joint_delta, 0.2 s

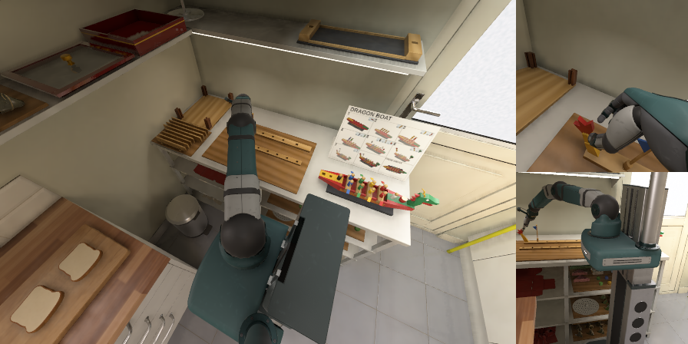R joints 62 77 40 20 38, 477 -707 944, 42 0 -91, -2 -100 -1, 13, tips 16 27 124, 16 66 125, 6 44 73. Torso joints 730. Base. Head -65 55. Camera -29 107 1671, 24 -52 -82, -91 -42 0

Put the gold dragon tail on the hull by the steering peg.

R496538465494501497t500504499i500496499m500500500 B500500500
